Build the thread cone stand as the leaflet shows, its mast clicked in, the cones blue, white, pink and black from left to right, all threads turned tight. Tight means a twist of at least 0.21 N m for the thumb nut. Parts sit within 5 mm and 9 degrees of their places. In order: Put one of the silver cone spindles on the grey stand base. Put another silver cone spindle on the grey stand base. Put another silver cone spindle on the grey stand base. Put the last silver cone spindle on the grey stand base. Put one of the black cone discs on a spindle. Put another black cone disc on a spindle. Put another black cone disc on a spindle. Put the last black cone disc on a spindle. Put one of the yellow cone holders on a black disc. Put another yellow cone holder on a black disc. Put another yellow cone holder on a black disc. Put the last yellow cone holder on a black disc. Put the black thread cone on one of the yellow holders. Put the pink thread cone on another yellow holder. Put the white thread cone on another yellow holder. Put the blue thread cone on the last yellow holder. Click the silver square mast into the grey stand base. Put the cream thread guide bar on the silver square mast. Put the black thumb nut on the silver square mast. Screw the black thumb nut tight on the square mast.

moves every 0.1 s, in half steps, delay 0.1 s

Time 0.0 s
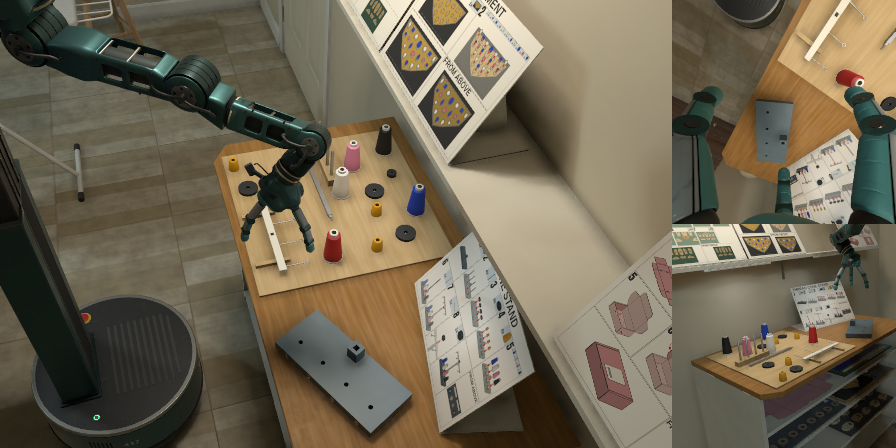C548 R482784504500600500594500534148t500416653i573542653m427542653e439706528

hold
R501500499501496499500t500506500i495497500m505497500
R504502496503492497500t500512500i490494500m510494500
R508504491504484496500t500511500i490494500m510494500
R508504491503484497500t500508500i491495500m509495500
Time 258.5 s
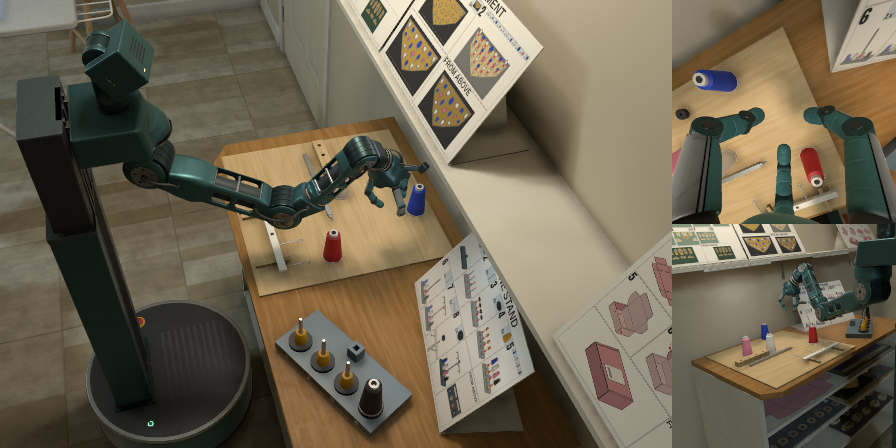C548 R551815558524597500440515421054t500465652i531518652m469518653e482809545

R487506610496470501500
R483508609496470501500
R477508609497470500500
R474506609497470500500
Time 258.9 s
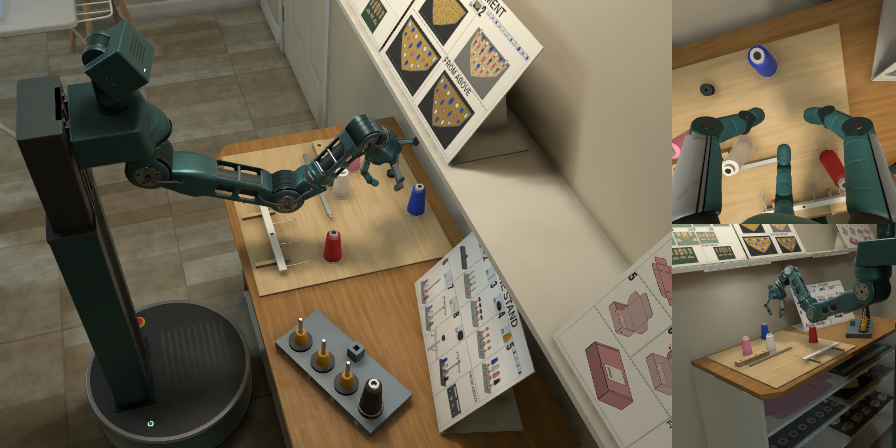C548 R548816584523597501460511409054t500465652i531518652m469518653e481808561

R470506608496470501500
R465506605496472501500
R460508604497472500500
R456508602497472500500
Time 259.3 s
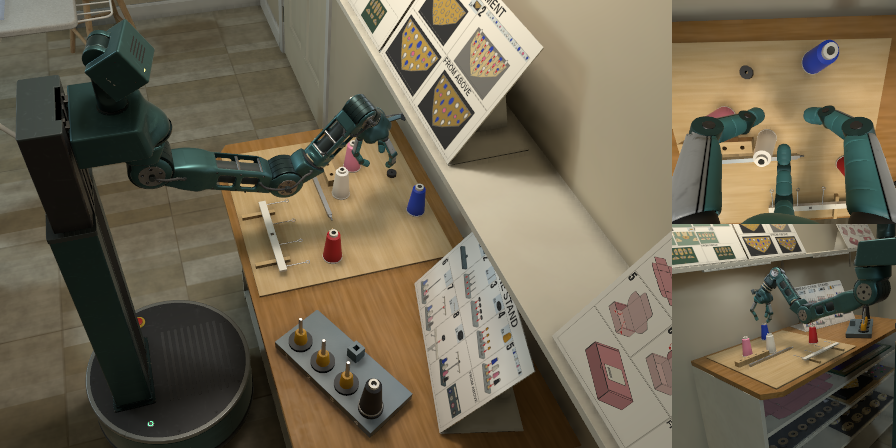C548 R542817604522598503478508403054t500465652i531518652m469518653e479807570

R453506602497470500500
R450508597497470500500
R452512590499472501500
R461522571499480501500
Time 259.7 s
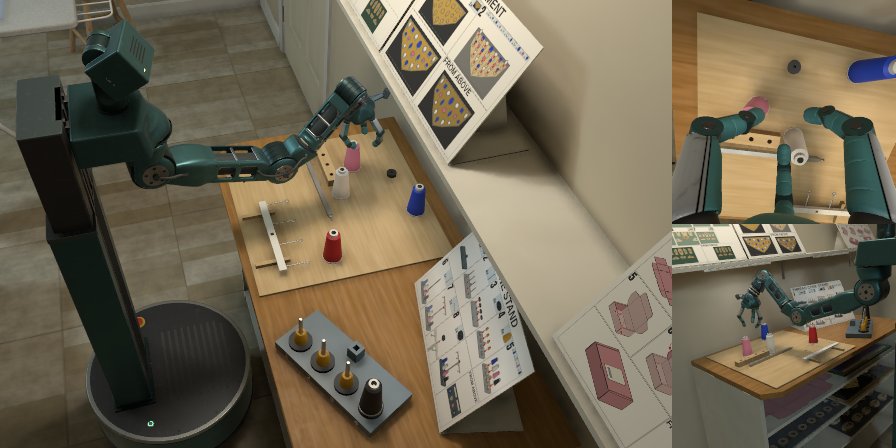C548 R533819625521598505499505400054t500465652i531518652m469518653e475806582

R479534538499488501500
R492536511
R500522500
hold
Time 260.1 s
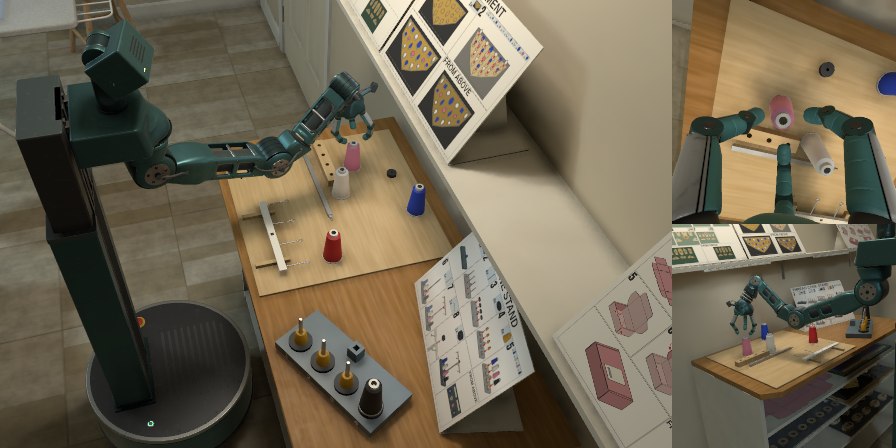C548 R527825635519598505509504400054t500465652i531518652m469518653e471808587

hold
hold
R499514499
R500530497
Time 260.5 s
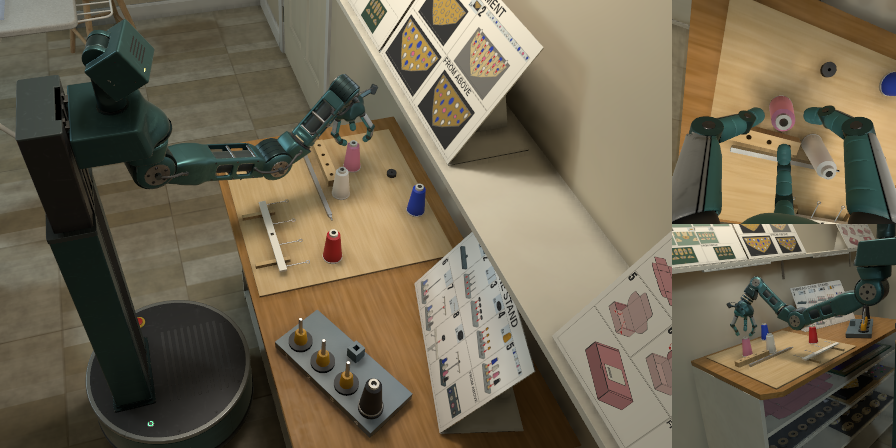C548 R527826635520598506509504400054t500465652i531518652m469518653e471809586

R500546497
R500552500
R500546500
R500534500
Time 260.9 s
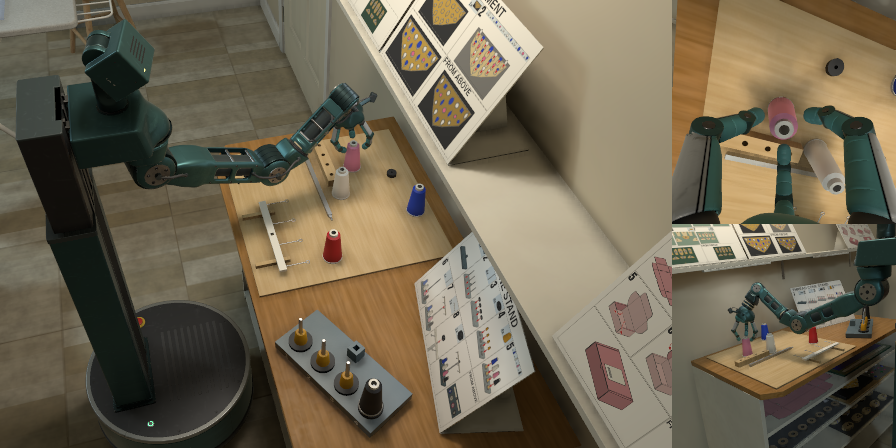C548 R527836634519598506509504400054t500465652i531518652m469518653e469815585

R500518500
R500506500
R500500500
Rt500503500i498499500m503498500
Rt500508500i493496500m508496500
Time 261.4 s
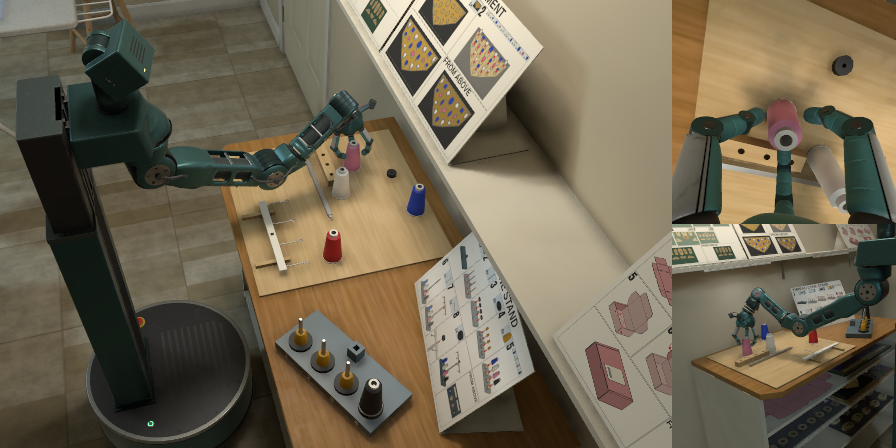C548 R527839635519598506509504400054t500465652i531518652m470518653e468816585

Rt500512500i490494500m511494500
Rt500501499i498499499m502499499
Rt500506498i492495497m508495497
Rt500511496i486492494m515491493
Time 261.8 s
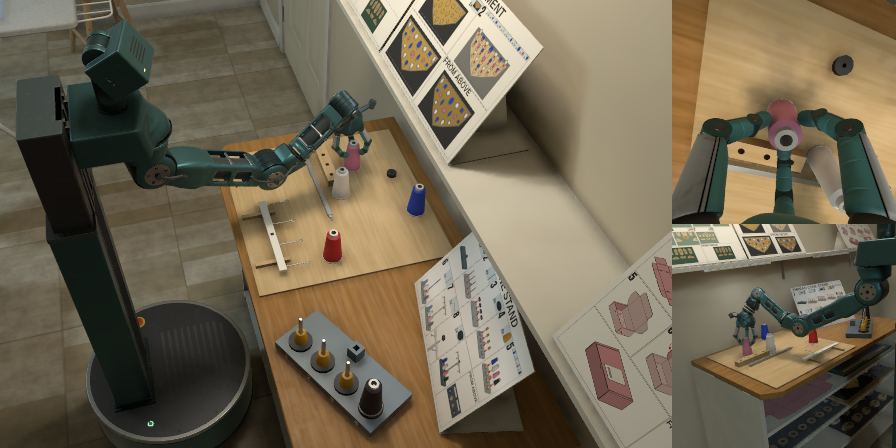C548 R527839635519598506509504400038t500473652i524514652m476514653e468816585

R500498500t500515495i482489492m519489491
R500484500
R500466500
R500442500t500508497i489494496m513493495
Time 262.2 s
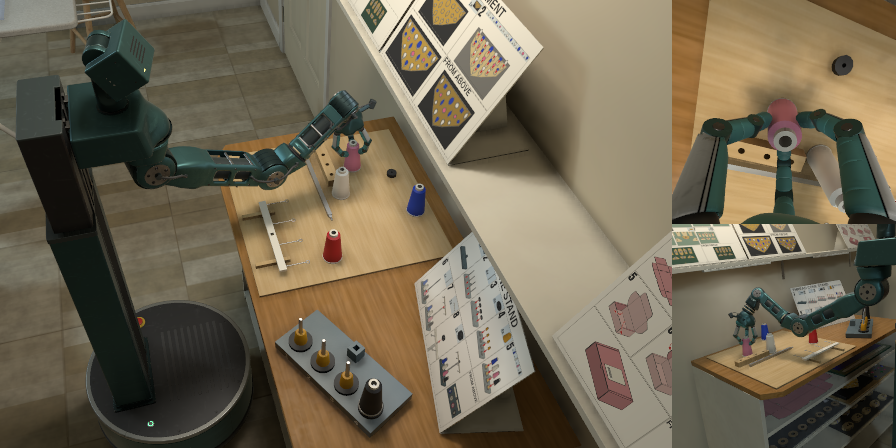C548 R527838634519598506509504400033t500475652i522512651m478513652e468816585

R500428500
R500418500t500510496i487493494m515492493
R499420499t500512495i485492493m517490492
R499434499t500513495i483491492m519489491
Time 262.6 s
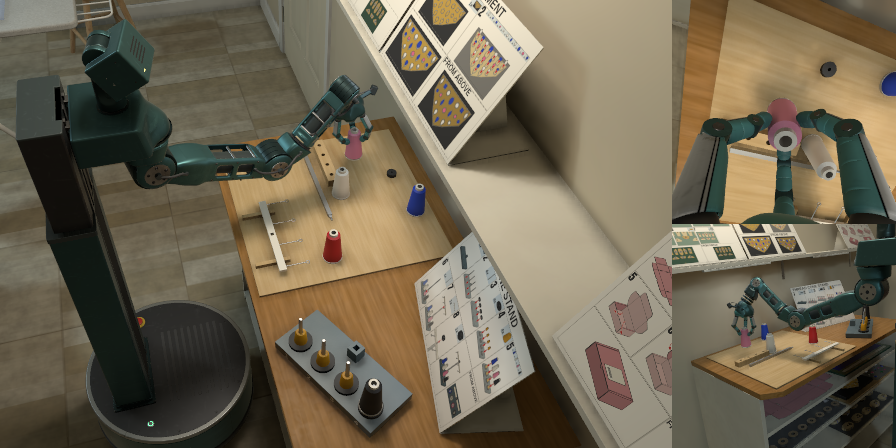C548 R527824635520598506509504400034t500475652i522513652m478513652e471807587

R500454500
R500476500
R500492500
hold
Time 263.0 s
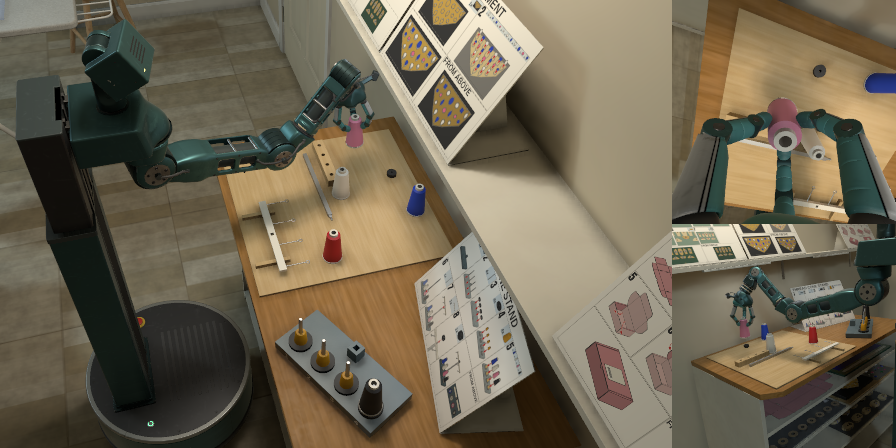C548 R527814634520598506509504400033t500475652i522512651m478513652e474800588

hold
R507498482500506500500
R515498456500514500500
R526498428500522500500
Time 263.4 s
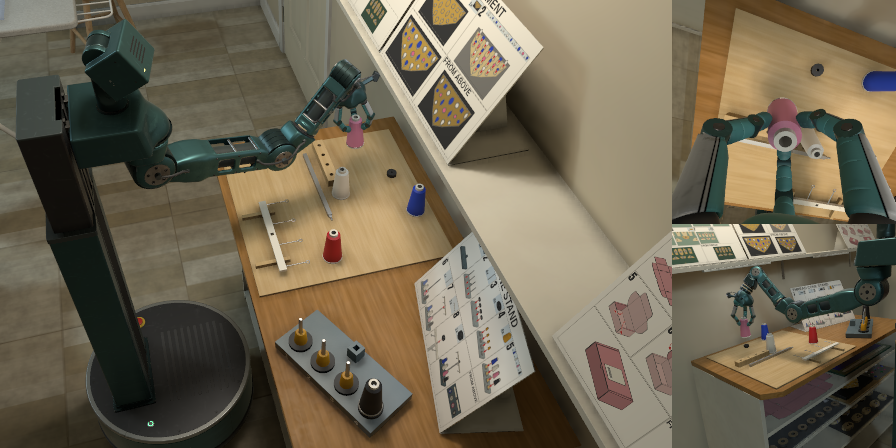C548 R529814630520598505504504400033t500475652i522512651m478513652e474801586

R531498408499530501500
R530498395499534501500
R527498389497536500500
R521498387497536500500
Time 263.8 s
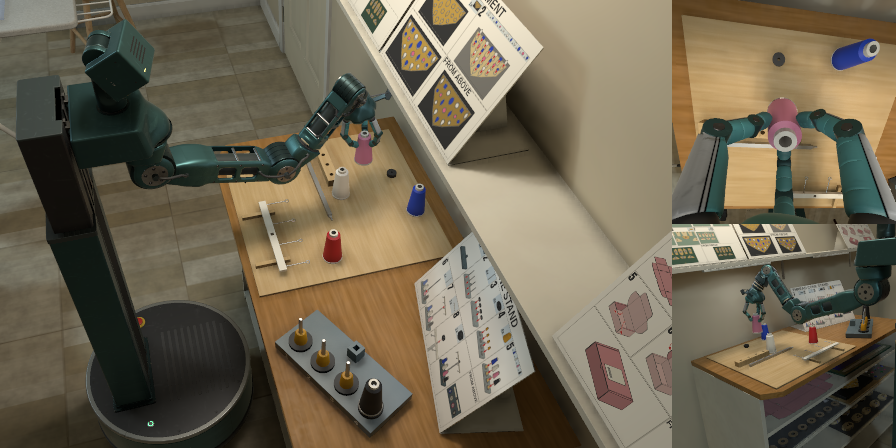C548 R534813613520598501485504401033t500475652i522512651m478513652e477804579

R520496385499536501500
R525494388500536503500
R533494389500536503500
R537492391499534501500
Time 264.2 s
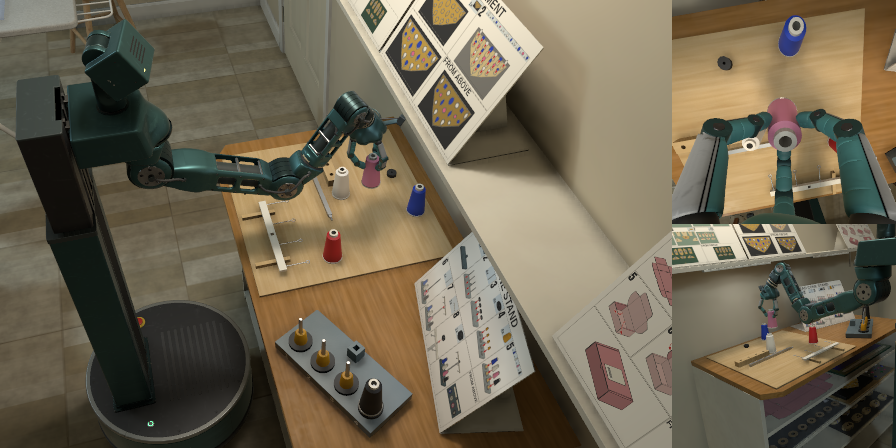C548 R540813586518598495456503410033t500475652i522512651m478513652e481807564

R537490391500534500500
R531488391500534500500
R528488388500532500500
R523490388500532500500
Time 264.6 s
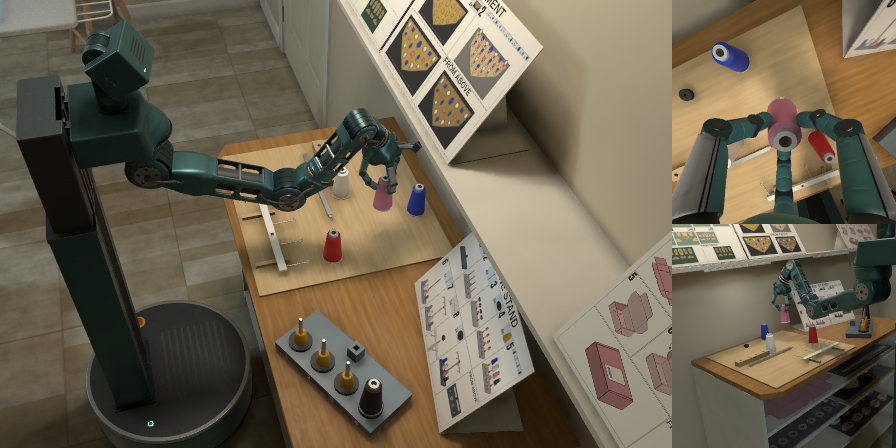C548 R546811566516598491438503421033t500475652i522512651m478513652e483805555

R518492387500532500500
R513490387500532500500
R508490385500532500500t500513494i483492492m518490490
R503490383499532499500i483492492
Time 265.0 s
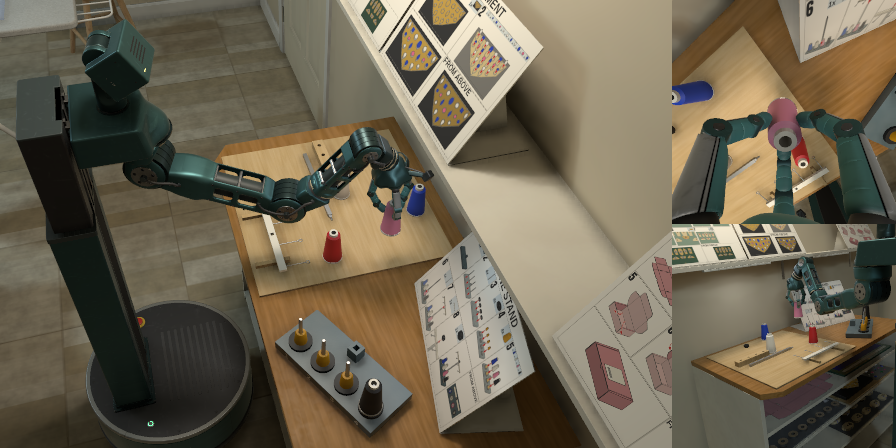C548 R550809542513599489422503438033t500475652i522512651m478513652e484802542

R499490384499532499500i483492492
R494488386500532500500i483492493
R490488387500532500500i483492493
R483490386499530499500i483492493
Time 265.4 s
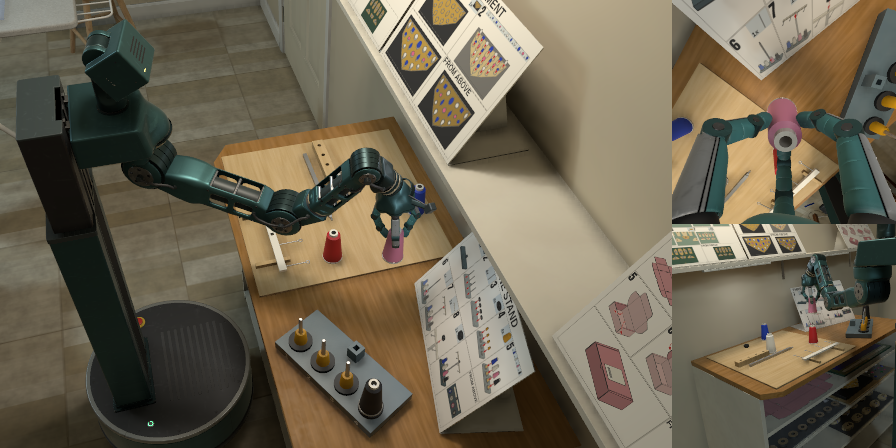C548 R549807518510599486410503457033t500476651i522512651m478513652e483799530

R479490387499530499500i483492492
R475490389500530500500i483492492
R470490390500532500500i483492492
R465490390499530499500i483492492
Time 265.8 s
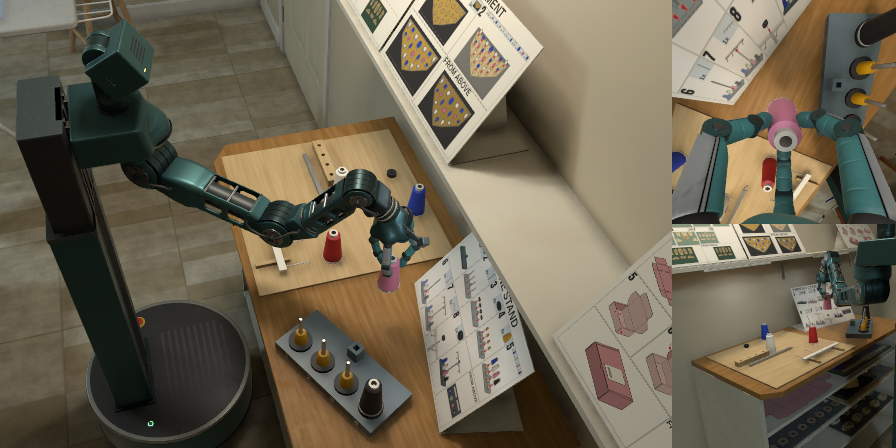C548 R545805494507599485402503478033t500476651i522512651m478513652e481796517

R460488392499530499500i483492492
R456490393499530499500i483492492
R453490396499530499500i483492492
R448490399499530501500i483492492
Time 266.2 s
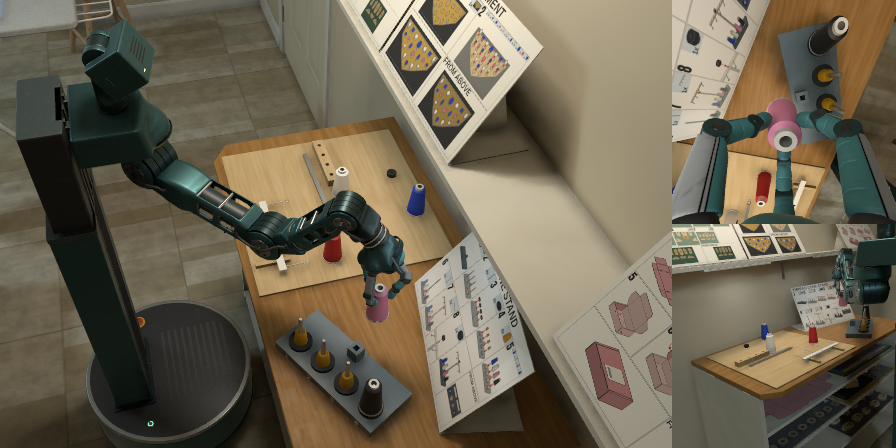C548 R536803471504598483400504500033t500476651i522512651m478513652e476793506

R445490402499530501500i483492492
R444492406499528499500i483492492
R447500414499526499500i483492492
R464520445499518499500i483493492
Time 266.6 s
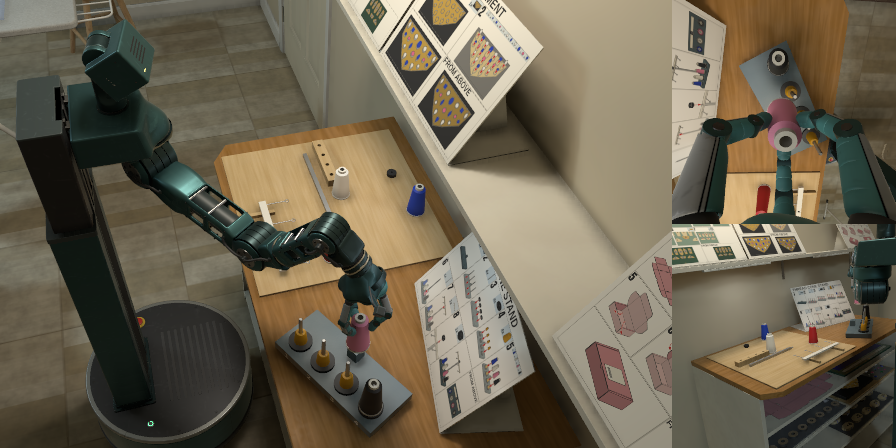C548 R523802449500598482403504523033t500476651i522512651m478513652e468791493

R484536476i483493492
R497530497i483493492
R501510501499500501500i483493492
Ri483493492
